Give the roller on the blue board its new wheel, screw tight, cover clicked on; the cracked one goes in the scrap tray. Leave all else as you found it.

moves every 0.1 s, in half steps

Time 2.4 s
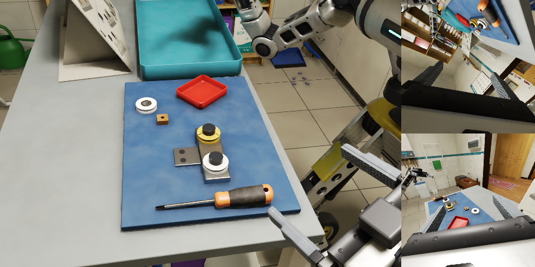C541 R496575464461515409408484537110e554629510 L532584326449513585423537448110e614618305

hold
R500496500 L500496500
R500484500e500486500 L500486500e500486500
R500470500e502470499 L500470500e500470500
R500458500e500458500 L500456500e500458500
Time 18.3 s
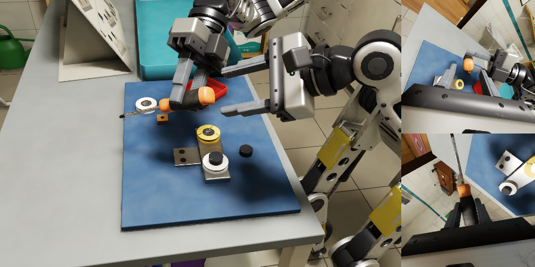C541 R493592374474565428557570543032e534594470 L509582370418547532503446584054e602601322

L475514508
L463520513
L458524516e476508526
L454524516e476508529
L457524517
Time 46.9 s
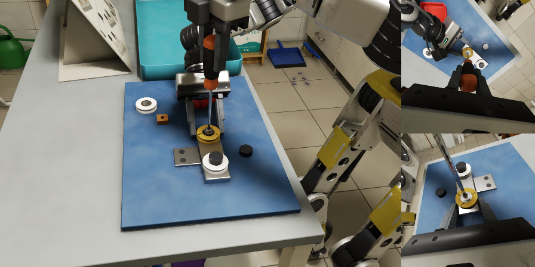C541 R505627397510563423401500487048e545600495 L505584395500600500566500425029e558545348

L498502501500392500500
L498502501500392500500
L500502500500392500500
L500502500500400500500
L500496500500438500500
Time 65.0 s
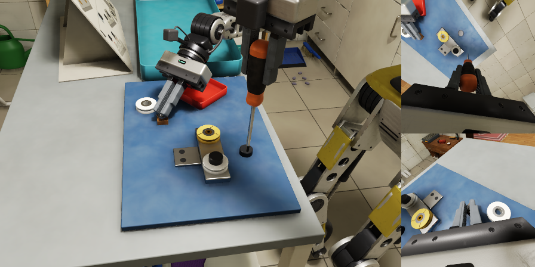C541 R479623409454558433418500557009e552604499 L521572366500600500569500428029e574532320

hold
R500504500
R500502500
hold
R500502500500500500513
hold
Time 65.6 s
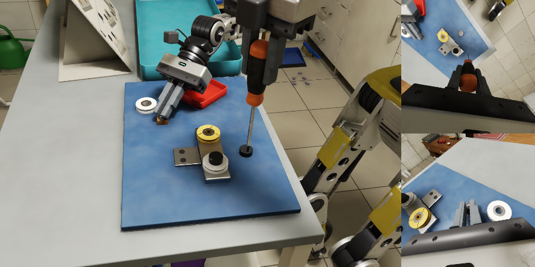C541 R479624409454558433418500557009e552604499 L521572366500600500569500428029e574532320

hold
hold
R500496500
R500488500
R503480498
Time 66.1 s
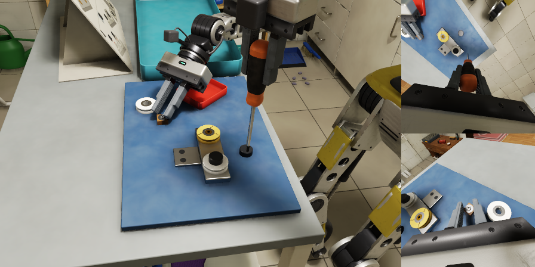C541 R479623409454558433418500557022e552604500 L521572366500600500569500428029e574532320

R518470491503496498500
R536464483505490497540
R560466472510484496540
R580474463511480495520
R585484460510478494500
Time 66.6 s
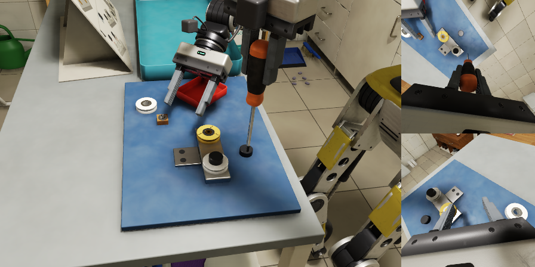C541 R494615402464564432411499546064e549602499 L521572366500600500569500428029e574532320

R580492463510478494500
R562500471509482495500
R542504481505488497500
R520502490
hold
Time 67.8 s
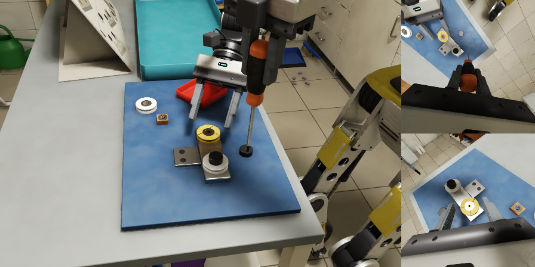C541 R505619394474569432407500536064e548604493 L521572366500600500569500428029e574532320

R496526490
R498518497
R500508500
hold
R500500500
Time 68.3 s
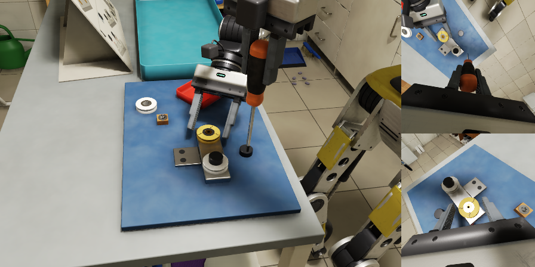C541 R504623393474569432407500536064e549605493 L521572366500600500569500428029e574532320

R500500500500500500460
R500500500500500500460
R500500500500500500460
R500500500500500500490
R500500500500500500490
R500500500500500500490
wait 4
R500484500
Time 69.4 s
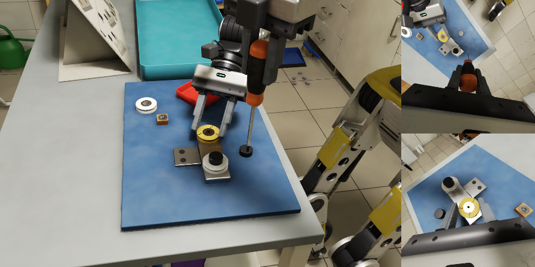C541 R504623393474569432407500536046e549605493 L521572366500600500569500428029e574532320

R499468503500498500500
R497460523500494500500
R497464544500488500500
R494474571500480500500
R492484591500474500500
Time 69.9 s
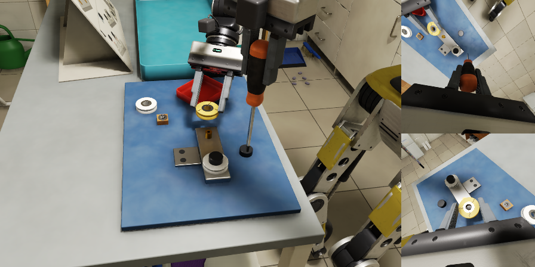C541 R504614405482569430403500525046e547599501 L521572366500600500569500428029e574532320

R493496600500472500500
R493504600500472500500e523464573
R493514596500472500500e525472557
R494518586500474500500
R496518566502482499500
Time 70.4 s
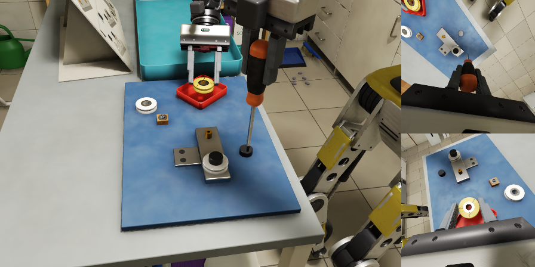C541 R503616430499569427400500501046e553590519 L521572366500600500569500428029e574532320

R497516542502488499500
R498510520
R500504507500498500500
hold
hold
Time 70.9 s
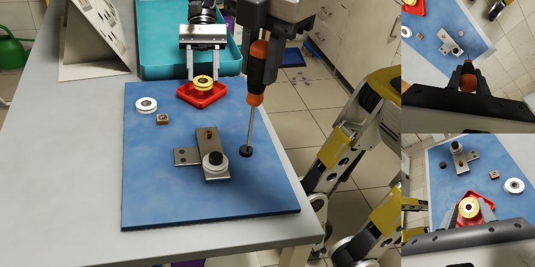C541 R503618434502569428400500497046e555588521 L521572366500600500569500428029e574532320

R497514499
R497528499
R498534501
R498530501500500500510
R498520501500500500507
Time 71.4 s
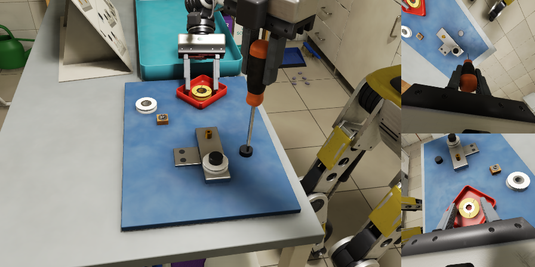C541 R502624434502569428400500497055e556590520 L521572366500600500569500428029e574532320

hold
R500500500
hold
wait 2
R500488500
R497474499500502500500
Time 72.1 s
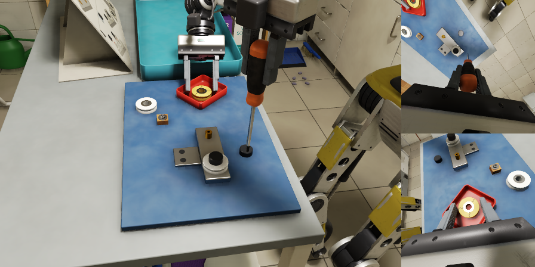C541 R502625434502569428400500497053e556590520 L521572366500600500569500428029e574532320

R488470496500510500500
R478472490498518501500
R464478487497528502500
R455486483497536502511
R452492483496538500500
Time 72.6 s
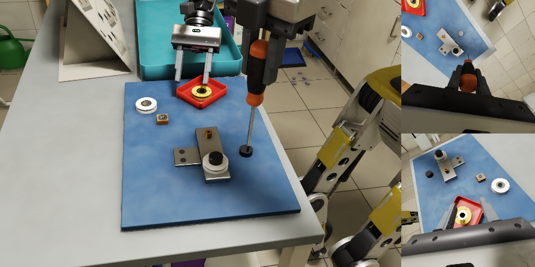C541 R494618431487568428401499517053e554590520 L521572366500600500569500428029e574532320

R452496483496538500500
R453498484498538501500
R453498484498538501500
R451500485497538502500
R454506486497538502500
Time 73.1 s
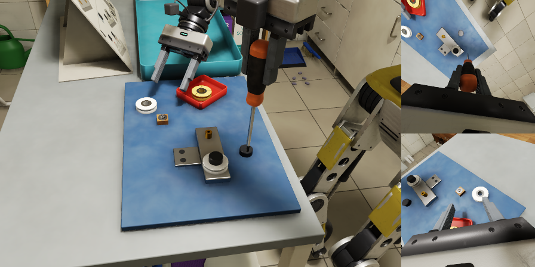C541 R481617427462566435413499550064e552594514 L521572366500600500569500428029e574532320

R457508487497536502500
R459508487497534502500
R469508491498528501500
R479506496500518500500
R490504499500508500500
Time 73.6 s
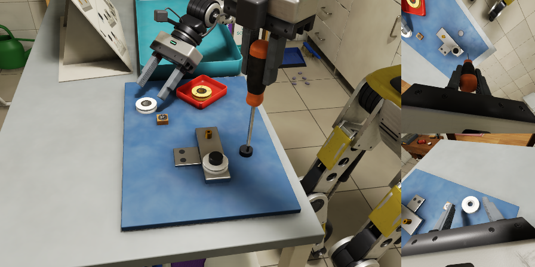C541 R472619425446564446429500571064e551599506 L521572366500600500569500428029e574532320

hold
hold
hold
R494510494
R491522489
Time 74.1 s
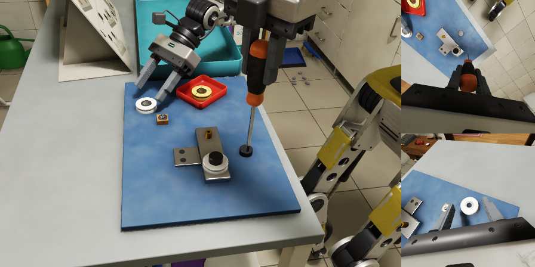C541 R471621424445564447431500572064e551600505 L521572366500600500569500428029e574532320

R490528487
R489528490
R493524493
R498518497
R500510500
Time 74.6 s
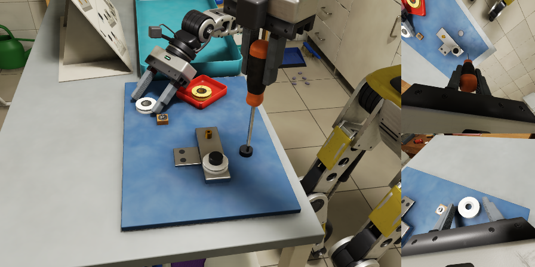C541 R469627422445564447431500572064e551602501 L521572366500600500569500428029e574532320

hold
hold
R500500500500500500460
R500500500500500500460
R500500500500500500460
R500500500500500500490
R500500500500500500490
R500500500500500500490
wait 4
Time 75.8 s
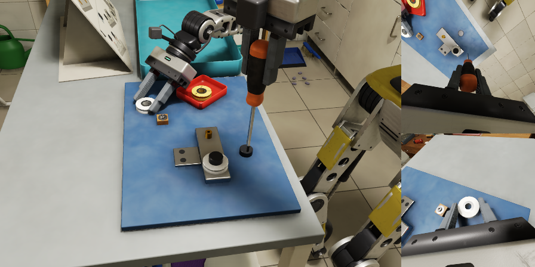C541 R469628422444564447431500572047e551602501 L521572366500600500569500428029e574532320

R500492500
R502480499
R514460489500496500500
R529444475500490500500
R552438459500482500500
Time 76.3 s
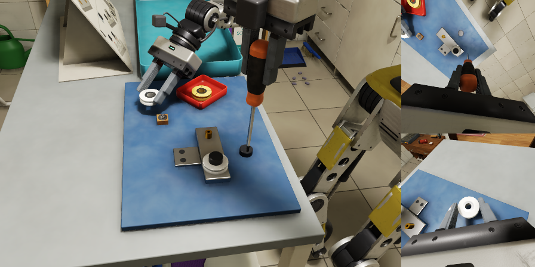C541 R473618418447564444427500569047e549600502 L521572366500600500569500428029e574532320

R572444445500474500500
R584464435500470500500
R592488428499466498500
R593506427499466498500
R589518431500468500500
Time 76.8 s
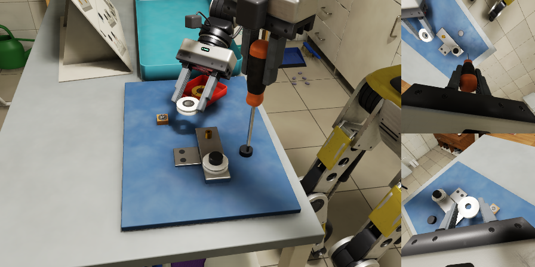C541 R496613400466564431411500545047e547601498 L521572366500600500569500428029e574532320

R568530447500476500500
R546534465500484500500
R523526484500492500500
R507514496
R500506500
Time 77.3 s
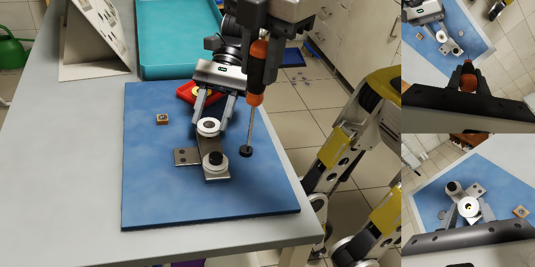C541 R505619393473564428406500535047e550604495 L521572366500600500569500428029e574532320

hold
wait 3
R500502500
R500506500
R500508500
R500510500
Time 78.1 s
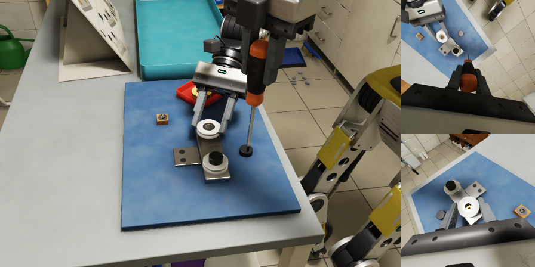C541 R504621393472564428407500536047e550604495 L521572366500600500569500428029e574532320

R501510502
R501514502
R501518502
R501522502
R500502500502500499500
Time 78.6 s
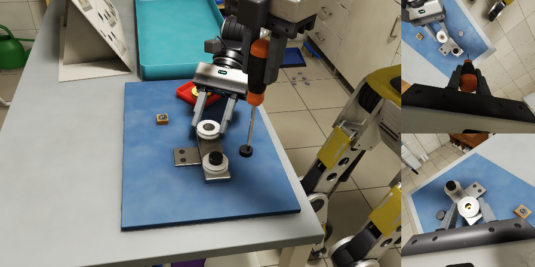C541 R504621393472562427407499536047e551605495 L521572366500600500569500428029e574532320

hold
hold
R500498500
hold
hold
hold
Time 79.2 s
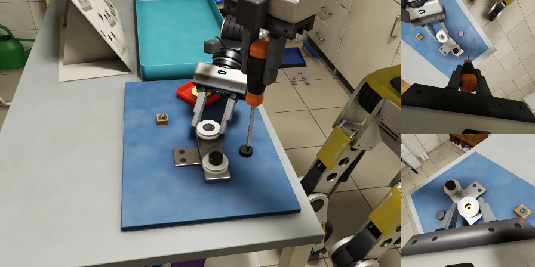C541 R504621393472563428407500536047e550605495 L521572366500600500569500428029e574532320

R501500502502500499500
hold
R500502500
R500502500
hold
R501502502
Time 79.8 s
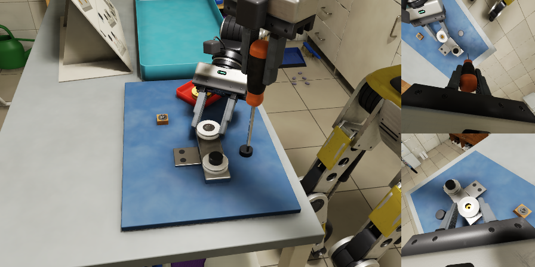C541 R504621393473564428407500536047e550605495 L521572366500600500569500428029e574532320

R501506502
R500508500
R500510500
R500508500
R500508500
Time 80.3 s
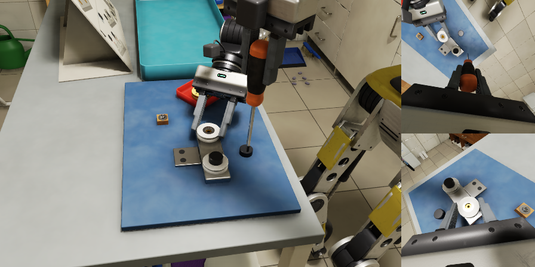C541 R504623393473564428407500536047e551605495 L521572366500600500569500428029e574532320

R500506500
R500504500
hold
hold
R500500500500500500511
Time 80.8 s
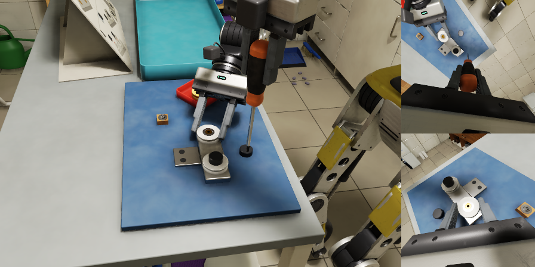C541 R504624393472564428407500536047e551605495 L521572366500600500569500428029e574532320

hold
hold
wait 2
R500492500
R500480500
R489470509498502501500
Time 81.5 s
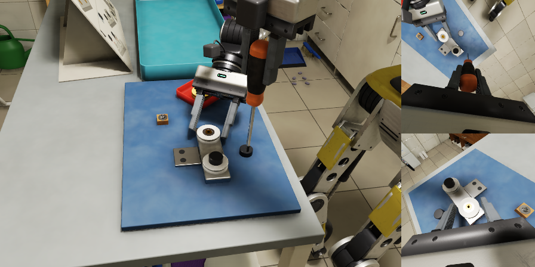C541 R504622393472564428407500536058e551605495 L521572366500600500569500428029e574532320

R473464521498508501500
R453470538496514500500
R434480552496520500482
R424492560497522502500
R426500559495522503500
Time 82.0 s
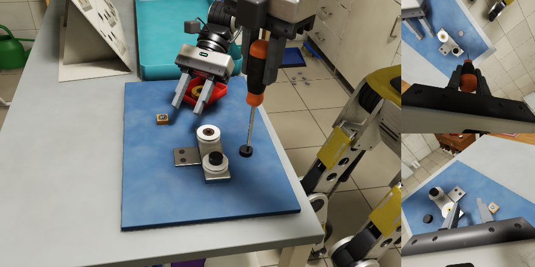C541 R491616404462561431412500548040e549601501 L521572366500600500569500428029e574532320

R441506550495518503500
R458510535497514502500
R476508519
hold
hold
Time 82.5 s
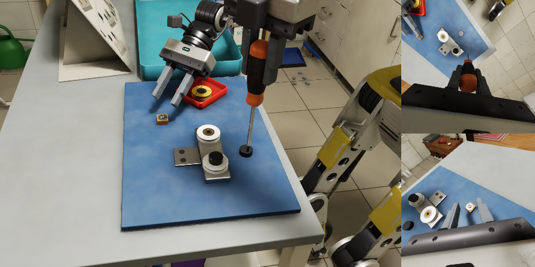C541 R481617413454559433418500557040e551600504 L521572366500600500569500428029e574532320

R500500500
hold
R499502498500502500476
R498510492
R494520487
R492526484
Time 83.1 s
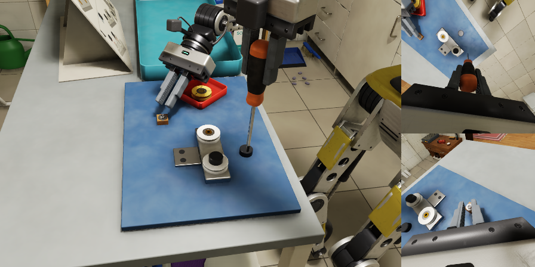C541 R481619411454559434418500557016e551601502 L521572366500600500569500428029e574532320

R493528485
R496524493
R498516497
R500508500
R500504500
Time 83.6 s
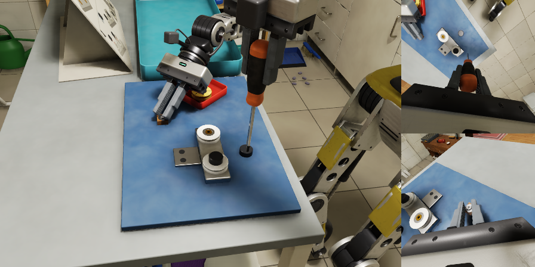C541 R480624409454559434418500557016e551603500 L521572366500600500569500428029e574532320

hold
R500504500502500499484
hold
hold
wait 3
R501492502
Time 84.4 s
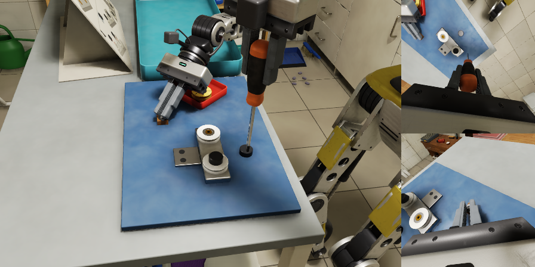C541 R480624409454559434418500557009e551603500 L521572366500600500569500428029e574532320

R504480500500498500500
R515466491500494500500
R533460477499490498500
R555464464499484498500
R572474453500480500500
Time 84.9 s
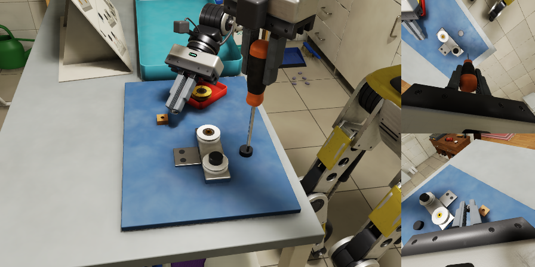C541 R488616403460559430413501550009e549602500 L521572366500600500569500428029e574532320

R582482450500478500500
R580492451500478500500
R561506462500482500500
R541518475500488500500
R520518487499494498500
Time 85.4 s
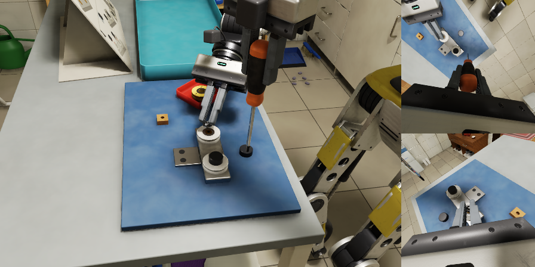C541 R504617393471559425407500536009e550604497 L521572366500600500569500428029e574532320

R507510496
R500504500
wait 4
R498500501
hold
R500502500
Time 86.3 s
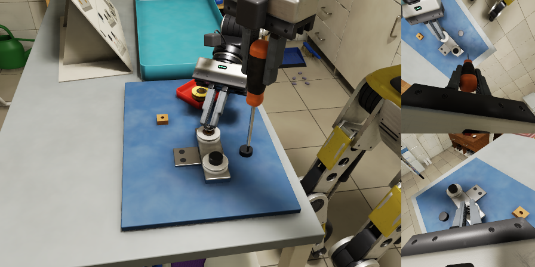C541 R504618393472559424407501536009e551605497 L521572366500600500569500428029e574532320

R500504500
R500506500
R500506500
R500508500
hold
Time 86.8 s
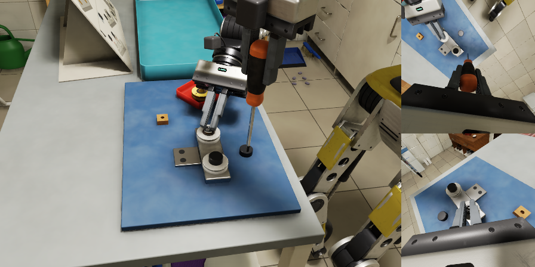C541 R504619393472559424407501536009e551605497 L521572366500600500569500428029e574532320

hold
R500500500
hold
hold
R500500500500500500515
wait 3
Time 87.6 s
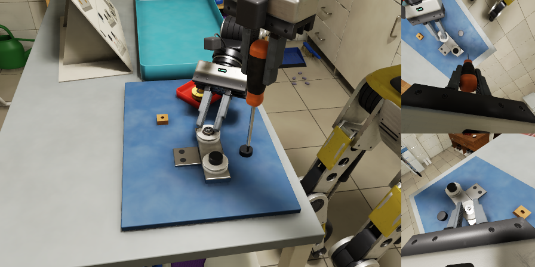C541 R504619393472559424407501536024e552605497 L521572366500600500569500428029e574532320

R500496500 L495500508500498500500
R500488500 L489502521500494500500
R502482508500494500540 L477506540500486500500
R506480517501486502540 L467510560500480500500
R505486523503478501532 L459512574500476500500
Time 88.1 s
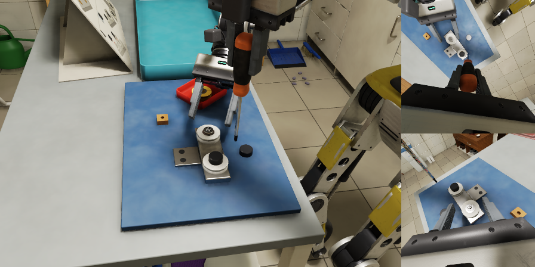C541 R505616395477559423404500529068e550603499 L515574376501600500577500437029e569532327

R500498523503472498500 L454512582500474500500
R495506522503466498500 L456516581501472502500
R492510521503464501500 L459522574499474503500
R494510518503466501500 L470526554498482501500
R497510511504468500500 L484528528500492500500
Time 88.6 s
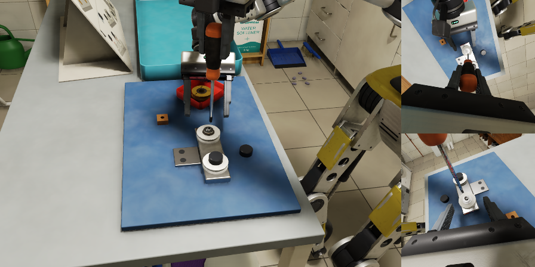C541 R504618401501562422400500499068e545596502 L505579394500600499589499454029e560533347

R500510504503474498500 L494522509
R502510499502482499500 L498512501501498502500
R502508499500490500500
R502504499 L502498499500500500500
hold
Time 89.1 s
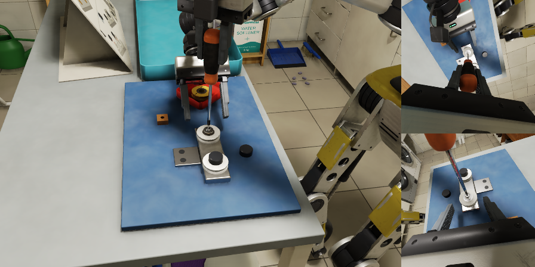C541 R504620401511563423401501487068e543596499 L505582395500600500589500455029e559535348

hold
hold
R501510495 L500500500
R502520487500498500500
R501528483
R501528486
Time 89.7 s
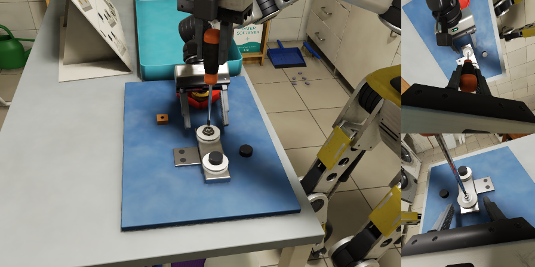C541 R505624398512563423401501486068e543597497 L505582395500600500589500455029e559535347

R502526492
R501518497
R501510497
hold
R500500500
